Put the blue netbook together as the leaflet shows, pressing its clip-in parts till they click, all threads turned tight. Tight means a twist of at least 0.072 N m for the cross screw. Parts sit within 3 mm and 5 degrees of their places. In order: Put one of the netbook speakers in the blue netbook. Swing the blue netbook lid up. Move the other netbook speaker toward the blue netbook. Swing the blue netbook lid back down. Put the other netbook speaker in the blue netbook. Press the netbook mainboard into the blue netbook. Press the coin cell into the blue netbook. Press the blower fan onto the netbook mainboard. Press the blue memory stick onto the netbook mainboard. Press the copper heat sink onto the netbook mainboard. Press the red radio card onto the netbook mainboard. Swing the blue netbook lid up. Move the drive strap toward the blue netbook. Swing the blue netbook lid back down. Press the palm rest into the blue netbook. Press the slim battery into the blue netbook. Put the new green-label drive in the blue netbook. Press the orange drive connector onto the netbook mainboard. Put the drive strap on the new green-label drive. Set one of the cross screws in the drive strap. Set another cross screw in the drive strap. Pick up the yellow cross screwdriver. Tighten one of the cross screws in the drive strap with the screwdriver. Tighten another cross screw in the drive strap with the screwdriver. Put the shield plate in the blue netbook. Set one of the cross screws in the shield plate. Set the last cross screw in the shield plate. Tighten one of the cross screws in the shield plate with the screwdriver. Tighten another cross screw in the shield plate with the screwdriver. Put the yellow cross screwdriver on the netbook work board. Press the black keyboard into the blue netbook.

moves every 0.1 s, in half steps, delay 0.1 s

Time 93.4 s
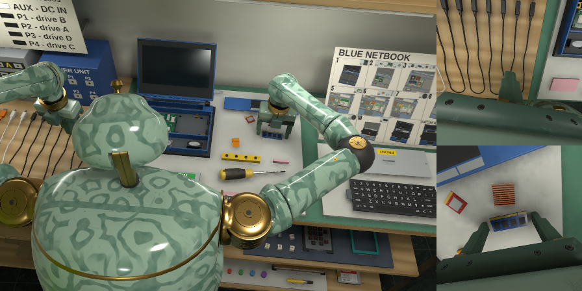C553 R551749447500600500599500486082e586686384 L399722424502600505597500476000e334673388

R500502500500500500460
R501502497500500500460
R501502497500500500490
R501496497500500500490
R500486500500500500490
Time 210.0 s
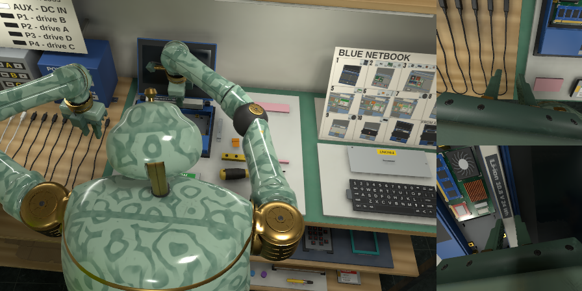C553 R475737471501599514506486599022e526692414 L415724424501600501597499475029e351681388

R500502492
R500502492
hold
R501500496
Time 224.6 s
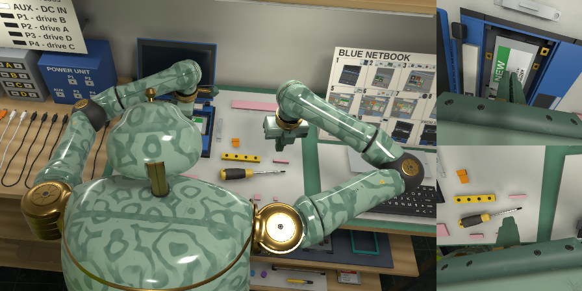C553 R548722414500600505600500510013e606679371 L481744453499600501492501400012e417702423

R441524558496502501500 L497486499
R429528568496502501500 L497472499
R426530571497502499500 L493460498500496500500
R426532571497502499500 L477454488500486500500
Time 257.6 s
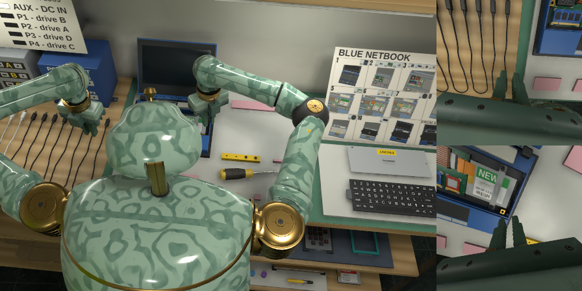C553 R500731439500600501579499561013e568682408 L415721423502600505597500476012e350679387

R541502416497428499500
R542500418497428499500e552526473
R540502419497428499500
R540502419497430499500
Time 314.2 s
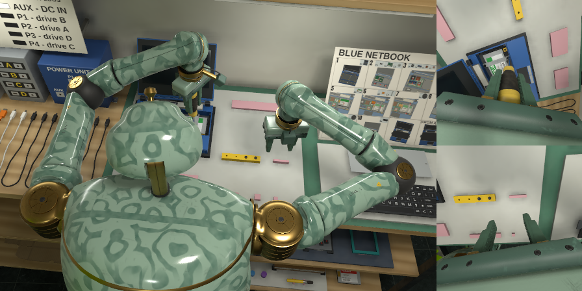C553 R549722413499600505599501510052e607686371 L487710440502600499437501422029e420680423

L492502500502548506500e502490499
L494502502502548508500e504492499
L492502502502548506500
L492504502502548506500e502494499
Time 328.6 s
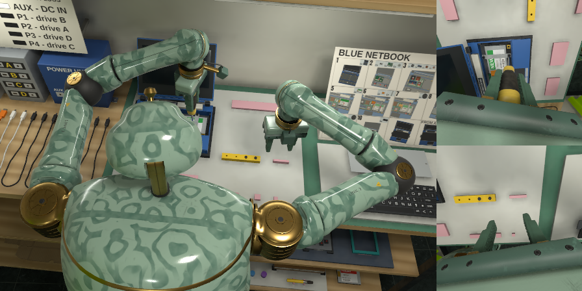C553 R549722413499600505599501510052e607687371 L487709442500600499464499407029e420675422

hold
hold
L499498498
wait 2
L497498497502502499500
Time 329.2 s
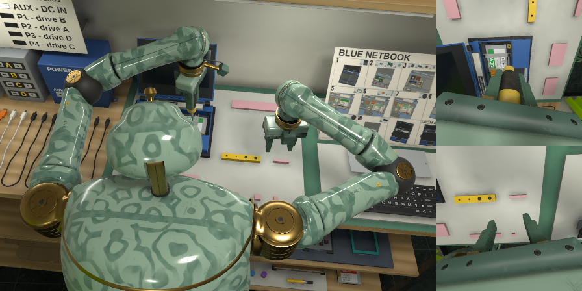C553 R549722413499600505599501510052e607687371 L487708442500600499466499406029e420674422

L499498496503504501500
L499500496
L499502498500504500500
hold
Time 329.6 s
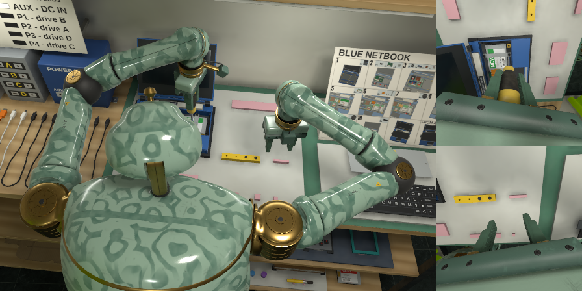C553 R549722413499600505599501510052e607687371 L487708441499600500464500407029e420674422

hold
hold
L499498498
hold
L499502498
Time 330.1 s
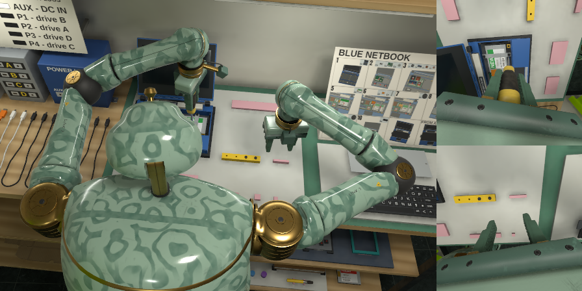C553 R549722413499600505599501510052e607687371 L486708441500600500463500407029e420674422

L500506500
L500508500
L499508498
L499508498
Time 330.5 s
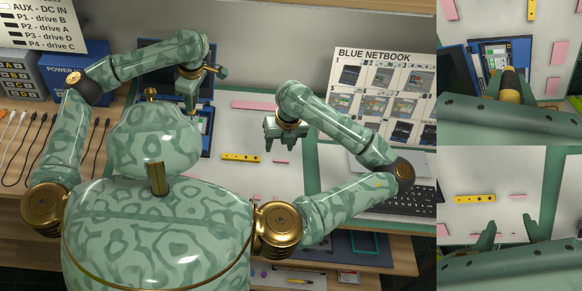C553 R549722413499600505599501510052e607687371 L487710442500600500463500407029e420675422

L500508500500502500500
L499498498500500500500
hold
hold
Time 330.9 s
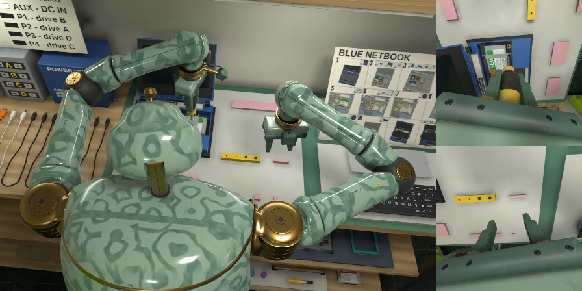C553 R549722413499600505599501510052e607687371 L487710441500600501463501407029e419676422

hold
hold
L500500500
hold
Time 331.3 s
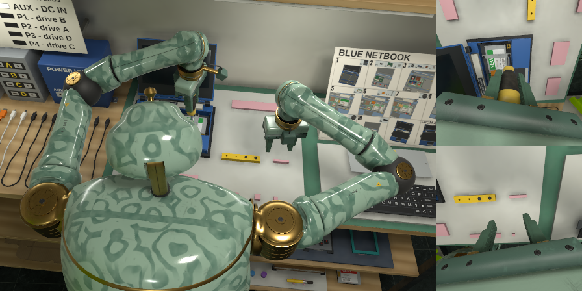C553 R549722413499600505599501510052e607687371 L486710441500600501463501407029e419676422

hold
L499502498500504500500
L498504501500528500500
L498504501500558500500
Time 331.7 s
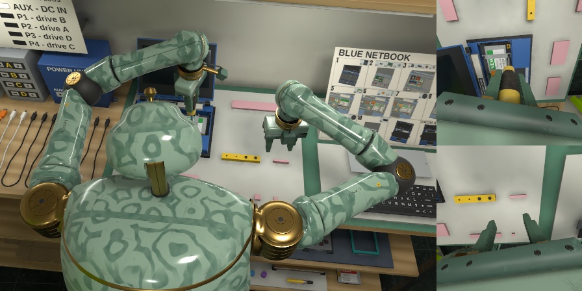C553 R549722413499600505599501510052e607687371 L486710441500600500460500408029e419676422

L500504500501582502500e509518503
L501504502501596502500e504510501
L499504503500602500500e503506501
L501504504500602500500e500504500
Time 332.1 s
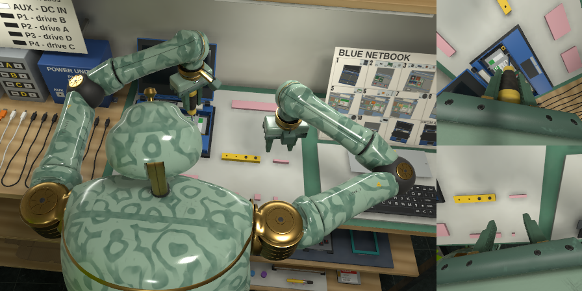C553 R549722413499600505599501510052e607687371 L486710442500600500410500456029e420679423

L503504501503602501500e500502500
L503504501503602501500e500502500
L501500504503602501500e500504500
L501500502503602501500e500504500
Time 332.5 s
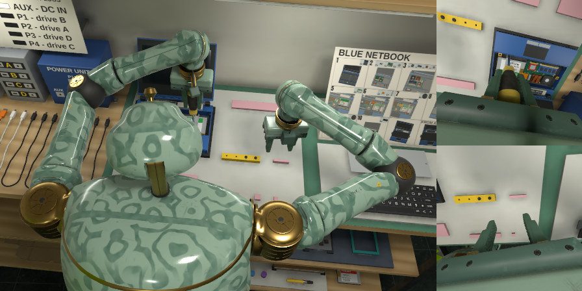C553 R549722413499600505599501510052e607687371 L487710442500600499402500519029e421679423

L501500504502602499500e500502500
L501500504502602499500e500506500
L503500501502602499500e500506500
L502500499504600499500e498504501
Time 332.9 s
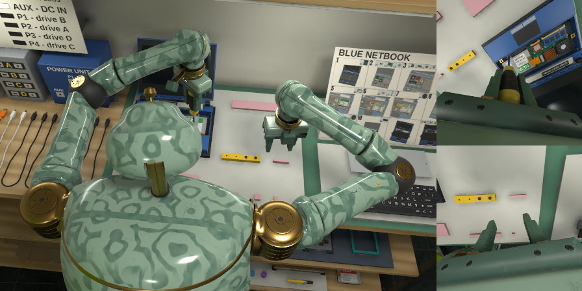C553 R549722413499600505599501510052e607687371 L487711442499600499441501581029e421679423

L501500497504594499500e501502502
L504500499502582499500
L500500500500470500500e500500500
hold
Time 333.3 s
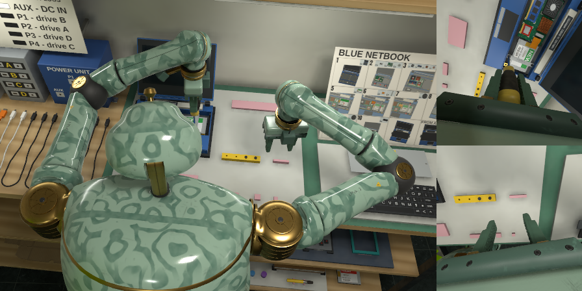C553 R549722413499600505599501510052e607687371 L488711442498600500494500600029e422680423

L497498499
hold
hold
L500496500500496500500
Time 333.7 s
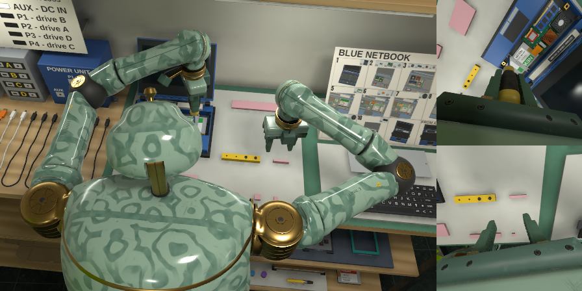C553 R549722413499600505599501510052e607687371 L487711442499600499468500595029e422679423

L500492500500494500500
L500486500500492500500
L499484498
L499486496502496499500
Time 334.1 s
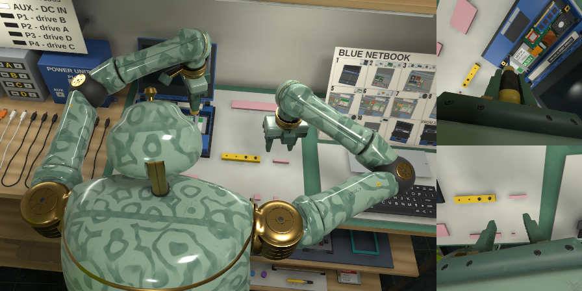C553 R549722413499600505599501510052e607687371 L487709442499600499465501594029e422677422

hold
hold
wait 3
L501494497
hold
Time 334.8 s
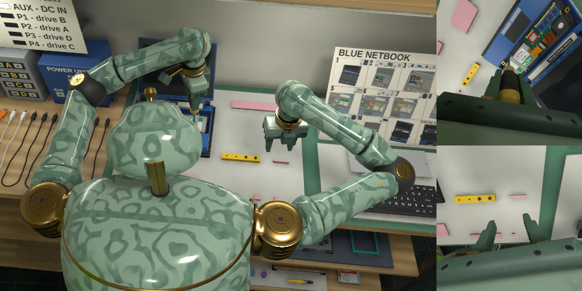C553 R549722413499600505599501510052e607687371 L487709442499600500464500593029e422677422

hold
hold
L497492499499492498500
L497490499499480498500
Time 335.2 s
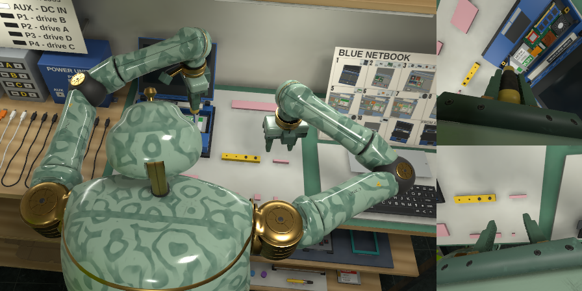C553 R549722413499600505599501510052e607687371 L487708442499600500464500593029e422676422

L500486500500456500500
L500482500500432500500
L501482502500412500500
L497486503499402498500
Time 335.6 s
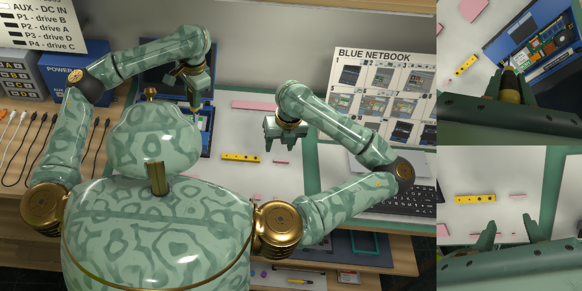C553 R549722413499600505599501510052e607687371 L487706443499600499433500574029e421670421

L496490501501398497500
L497492503502396499500
L499492504503396501500
L500494506503398501500
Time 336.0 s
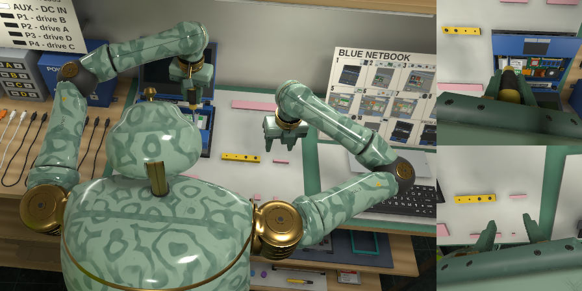C553 R549722413499600505599501510052e607687371 L487705443501600498402501517029e419664419

L497498505500400500500
L497500503500398500500
L495498504500400500500
L497498503500400500500e504462480
